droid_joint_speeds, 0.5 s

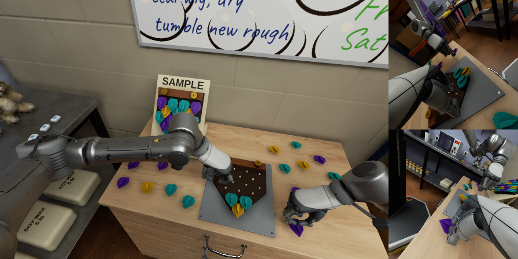R joints 78 82 -131 116 -21 24 73, 381 -275 39, -17 7 -98, 10 99 5, 0, tips 18 41 122, 19 59 123, 7 47 75, -11 44 66. L joints 53 37 -65 121 67 -62 -11, 482 -32 75, 6 2 -100, 13 99 3, 5, tips 17 -36 122, 19 -66 123, 7 -48 75, -11 -43 69. Torso joints 733. Base. Camera 138 5 636, 72 7 -69, 9 -100 0

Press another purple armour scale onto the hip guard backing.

[0.24, -0.28, 0.11, -0.07, -0.14, -0.07, 0.71, 1.00, 0.000, 0.000, 0.000, 0.000, 0.000, 0.000, 0.000, 0.001, -0.009, 0.000, 0.002, -0.009, -0.26, 0.54, 0.15, 0.14, -0.03, 0.41, -0.61, 0.94, 0.000, 0.000, 0.000, 0.000, 0.000, 0.000, 0.000, 0.000, 0.005, 0.000, 0.000, 0.002, -0.001, 0.000, 0.000, 0.000]
